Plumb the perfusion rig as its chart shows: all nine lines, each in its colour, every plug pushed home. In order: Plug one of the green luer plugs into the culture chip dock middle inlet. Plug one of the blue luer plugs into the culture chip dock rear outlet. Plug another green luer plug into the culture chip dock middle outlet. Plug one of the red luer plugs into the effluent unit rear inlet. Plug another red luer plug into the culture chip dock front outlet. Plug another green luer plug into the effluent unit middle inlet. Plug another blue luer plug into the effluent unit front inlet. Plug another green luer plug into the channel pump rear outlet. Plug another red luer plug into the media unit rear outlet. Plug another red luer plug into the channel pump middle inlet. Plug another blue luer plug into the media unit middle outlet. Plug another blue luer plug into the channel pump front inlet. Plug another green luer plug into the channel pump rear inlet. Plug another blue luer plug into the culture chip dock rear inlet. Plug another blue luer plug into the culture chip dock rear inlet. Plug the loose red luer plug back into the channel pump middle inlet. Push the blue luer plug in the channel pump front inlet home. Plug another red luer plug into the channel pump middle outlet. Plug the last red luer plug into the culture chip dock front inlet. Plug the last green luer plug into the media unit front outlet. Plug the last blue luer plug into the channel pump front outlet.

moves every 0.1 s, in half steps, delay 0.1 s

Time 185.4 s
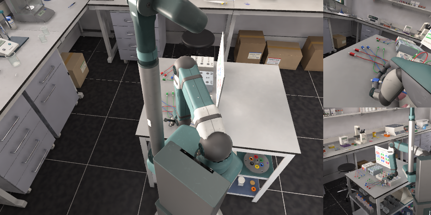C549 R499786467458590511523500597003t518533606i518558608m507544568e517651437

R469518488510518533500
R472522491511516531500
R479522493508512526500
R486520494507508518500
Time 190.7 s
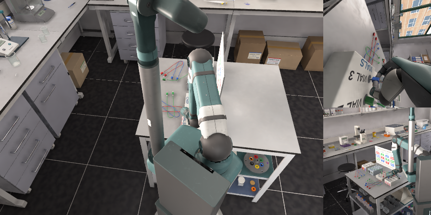C549 R532771471543576550429494570001t518535606i519557609m506545563e532642436

hold
R500504500
hold
R500504497
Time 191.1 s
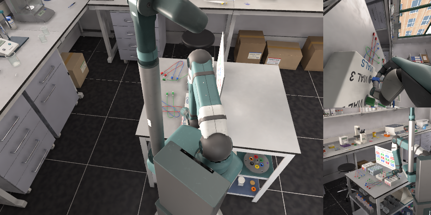C549 R532772471542575550429494570001t517535606i519557609m506545563e531643437

R500504494
R500506494
R500506494
R501508496
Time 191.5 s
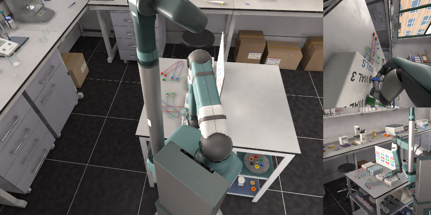C549 R532772470542575550429493570001t517535606i519557609m506545563e531644437

R503508500
R503508500499500499500
R503508500
hold
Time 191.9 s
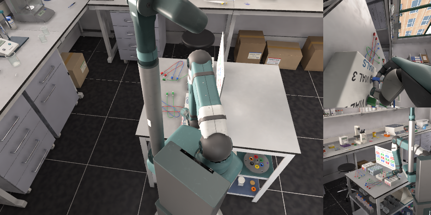C549 R532772470543575550429494570001t517535606i519557609m506545563e531644437

hold
hold
R501510499
R503514497
R503518497
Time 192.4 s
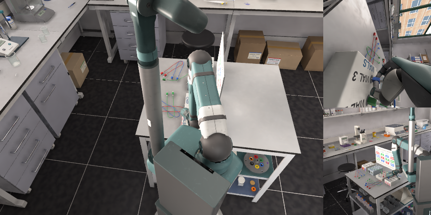C549 R532773471543575550429494570001t517535606i519557609m506545563e531645437

R503518497
R503516497
R504514496
hold
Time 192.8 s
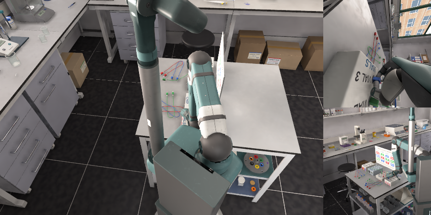C549 R532774471543575551429493570001t516536605i518558609m506545563e532646438

hold
R501508496
R500504497
R501502499
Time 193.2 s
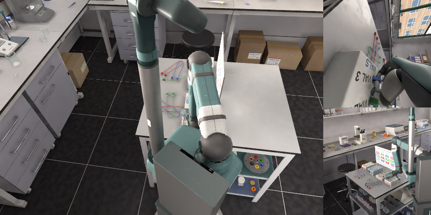C549 R532774471543575550429494570001t516536605i518558609m506545563e532646438

hold
hold
R500504497
R500506497t503516491
Rt502511494i502487492m500499502
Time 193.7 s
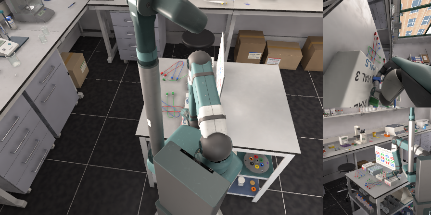C549 R532774471543575550429494570001t516536605i519558609m506545563e532646438

Rt502502499i501498497m500498507
Rt501494501i499505499m500500508
R501506496t501493501i497507499m500501508
Rt501493502i498506500m500500510
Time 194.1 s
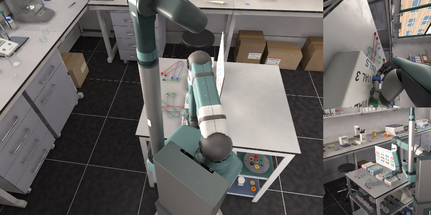C549 R532774470543575550429494570004t517533606i519562608m507544567e532646438

Rt500497501i498503500m500499508
Rt500499500i499500500m499500508
hold
hold
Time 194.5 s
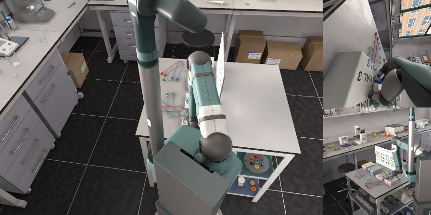C549 R532775470543575550429494570010t518529607i517565608m506543574e531646438

hold
Rm500501503
R500500503t499489501i499512500
R497494500t497483504i497516504
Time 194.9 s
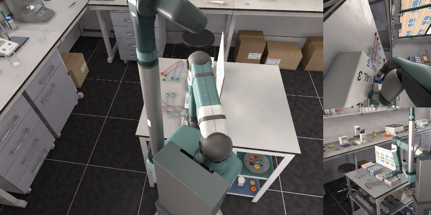C549 R533774470543575550429494570011t518529606i517566608m506543575e532646438

R492484494500498500500t498486504i498513504m500502502
R487474487500496500500m500501501
R485464479500496500500m500500498
R483454477500496500500m500499497
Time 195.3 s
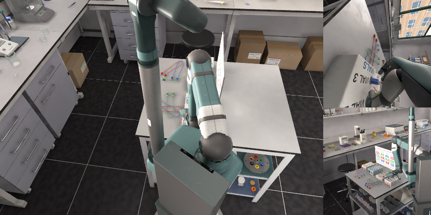C549 R531771468542575551427494568035t516513611i515581612m506544577e531643437

R489442477497498500500
R502424479493502501500
R523416486489508503500
R550416499487518504500
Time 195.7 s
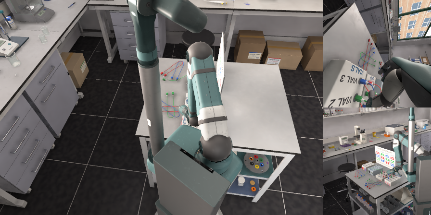C549 R530757463541577549427496568035t516512611i515581612m506543575e530630429

R573428507486526505500t501511496i502489496
R595440505486530505500t502512496
R606454497484534504500i501491497
R613464487486536505500t500500499i501496499
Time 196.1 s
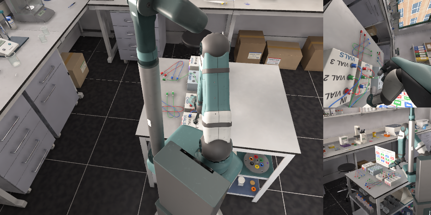C549 R545743463546583533441500581020t517522607i517571608m506543575e539611414

R615474477487536504500t499501498i501492497m500500498
R615482469489536506500t500500499i500499500m500500499
R614488459489538506500i499500500
R614492450490538507500t500502500i499503501m500500501
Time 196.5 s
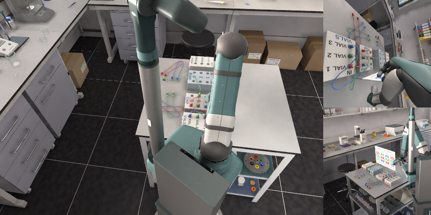C549 R567738458548587513463506593016t517524606i517566607m506543573e549604403

R612498449493536504500
R614504450496534501500i500501500
R612514458497532500500
R608526467499530499500
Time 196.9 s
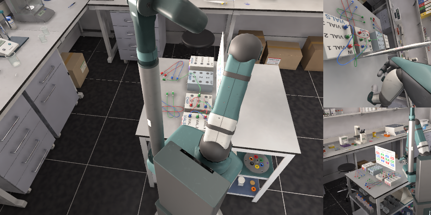C549 R589738448546589497488509599015t517525606i517568608m506543574e558603397

R588532478499522499500
R562530487500514497500
R534520492500508497500
R516510496
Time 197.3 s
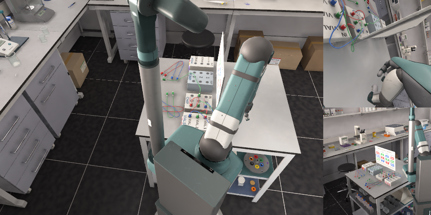C549 R604744444545589491501510600015t517526606i517568608m506543574e568607400

R506502497
hold
R501500499500500500500
B499500498
B496500493
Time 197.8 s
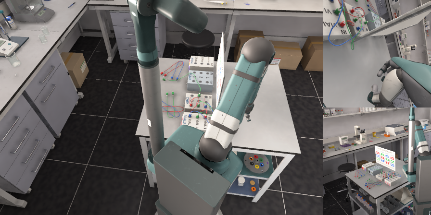C549 R605744443545589490502510599015t517526606i517568608m506543574e570608400

B492500485
B487500476
B483500468
B478501461
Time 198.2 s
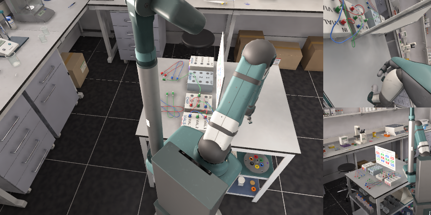C549 R607745438545589488506510599015t517526606i517568608m506543574e570608396

B474501453
R500500497 B470501446
B468502441
B464502434
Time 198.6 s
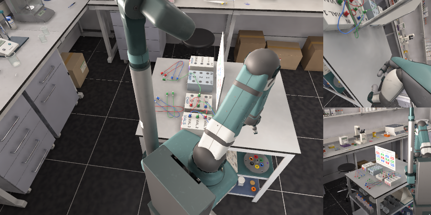C549 R611745420543589483519510598015t517526606i517568608m506543574e569609384

B461503429
R500498500 B459503425
B457503422
R501500499 B455503420
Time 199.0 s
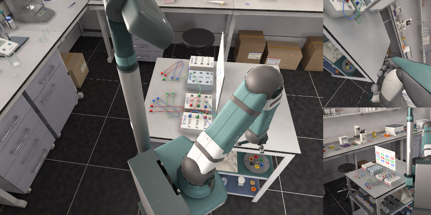C549 R612744391539589474538510592015t517526606i517568608m506543574e564609364

B453504416
B452504413
B452504414
B453504415
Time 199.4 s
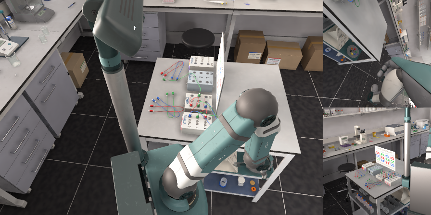C549 R605745352530589465562510578015t517526606i517568608m506543574e549609337

B453504415
B453504416
B455504419
B457504422
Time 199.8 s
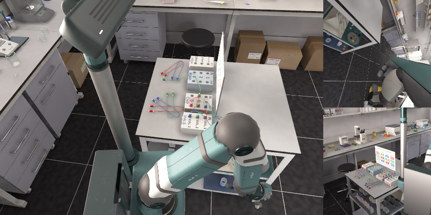C549 R592745325522589459577510563015t517526606i517568608m506543574e536609324

B459503427
B461503433
B464503437
R500500500 B468502441
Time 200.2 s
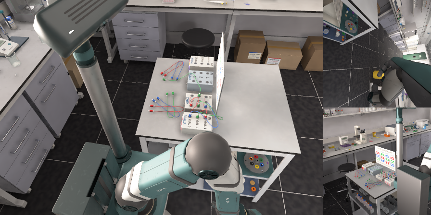C549 R572745300512589455589510544015t517526606i517568608m506543574e518609311

B472502449
B475502456
B479502462
R500500500 B483501471
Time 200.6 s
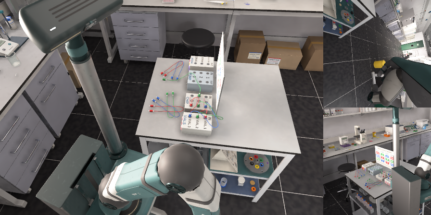C549 R555745285505589454595510530015t517526606i517568608m506543574e504609305

R501500501 B488501478
B492501485
B496501491
B498501495
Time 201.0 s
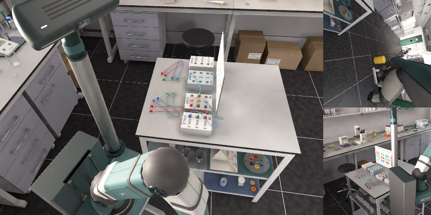C549 R547744281502589454597510523015t517526606i517568608m506543574e497609303

B496501495
B492501492
B487501490
B483501489
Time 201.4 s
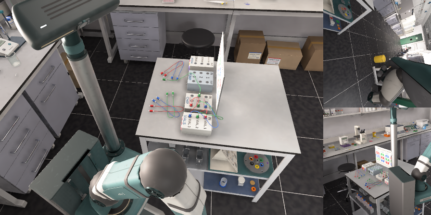C549 R544745279501589454597510521015t517526606i517568608m506543574e493609303

B480501488
B477501487
B473501484
B468501482
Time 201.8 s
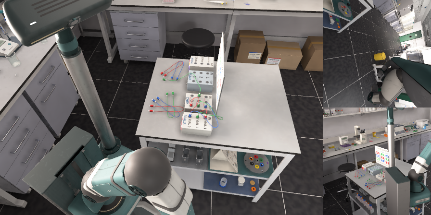C549 R535745278499589454598510517015t517526606i517568608m506543574e486609304

B465501481
B462501478
B459501475
B455501473
